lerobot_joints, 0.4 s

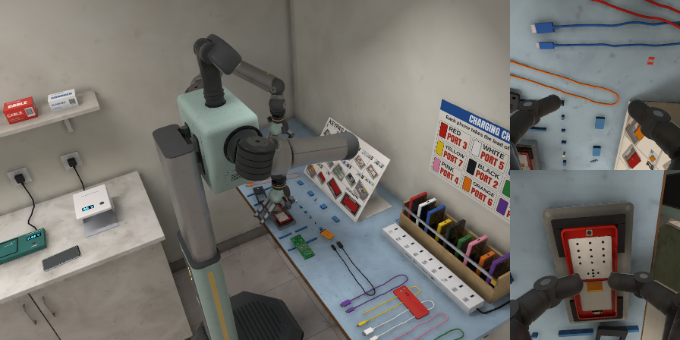R joints 76 0 -119 113 -66 -24 22, 262 32 891, -2 4 -100, -100 0 2, 21, tips 0 -20 129, 23 99 132, 0 19 131, -23 103 129. L joints 103 60 -125 115 -66 -5 -38, 438 338 992, 0 0 -100, 100 -1 0, 64, tips 0 41 140, 23 -101 130, 0 -40 141, -23 -103 129. Torso joints 883. Base. Camera -286 -1141 2066, 29 75 -59, 90 -43 -10
{"right_j1.pos": 76.4, "right_j2.pos": -0.2, "right_j3.pos": -118.5, "right_j4.pos": 113.5, "right_j5.pos": -66.3, "right_j6.pos": -23.7, "right_j7.pos": 21.8, "right_grip.pos": 17, "right_thumb_x.pos": 0.0, "right_thumb_y.pos": -20.0, "right_thumb_z.pos": 129.2, "right_index_x.pos": 23.0, "right_index_y.pos": 99.0, "right_index_z.pos": 132.3, "right_middle_x.pos": 0.0, "right_middle_y.pos": 18.9, "right_middle_z.pos": 130.6, "right_ring_x.pos": -23.0, "right_ring_y.pos": 102.9, "right_ring_z.pos": 128.9, "left_j1.pos": 102.9, "left_j2.pos": 60.4, "left_j3.pos": -125.3, "left_j4.pos": 115.3, "left_j5.pos": -65.6, "left_j6.pos": -4.7, "left_j7.pos": -38.3, "left_grip.pos": 51, "left_thumb_x.pos": 0.0, "left_thumb_y.pos": 41.3, "left_thumb_z.pos": 139.8, "left_index_x.pos": 23.0, "left_index_y.pos": -101.3, "left_index_z.pos": 130.4, "left_middle_x.pos": 0.0, "left_middle_y.pos": -40.2, "left_middle_z.pos": 141.4, "left_ring_x.pos": -23.0, "left_ring_y.pos": -102.6, "left_ring_z.pos": 129.0, "t1.pos": 882.5, "forward.pos": 0.0, "left.pos": 0.0, "turn_left.pos": 0.0}

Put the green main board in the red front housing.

{"right_j1.pos": 79.5, "right_j2.pos": 22.7, "right_j3.pos": -125.5, "right_j4.pos": 128.7, "right_j5.pos": -56.3, "right_j6.pos": -30.8, "right_j7.pos": 7.6, "right_grip.pos": 30, "right_thumb_x.pos": 0.0, "right_thumb_y.pos": -28.6, "right_thumb_z.pos": 128.8, "right_index_x.pos": 23.0, "right_index_y.pos": 103.2, "right_index_z.pos": 128.3, "right_middle_x.pos": 0.0, "right_middle_y.pos": 26.7, "right_middle_z.pos": 130.5, "right_ring_x.pos": -23.0, "right_ring_y.pos": 102.9, "right_ring_z.pos": 129.1, "left_j1.pos": 103.2, "left_j2.pos": 60.6, "left_j3.pos": -125.3, "left_j4.pos": 115.4, "left_j5.pos": -65.8, "left_j6.pos": -4.6, "left_j7.pos": -38.4, "left_grip.pos": 50, "left_thumb_x.pos": 0.0, "left_thumb_y.pos": 41.0, "left_thumb_z.pos": 139.7, "left_index_x.pos": 23.0, "left_index_y.pos": -102.4, "left_index_z.pos": 129.5, "left_middle_x.pos": 0.0, "left_middle_y.pos": -40.8, "left_middle_z.pos": 141.4, "left_ring_x.pos": -23.0, "left_ring_y.pos": -102.6, "left_ring_z.pos": 128.9, "t1.pos": 880.9, "forward.pos": 0.0, "left.pos": -0.2, "turn_left.pos": 0.0}
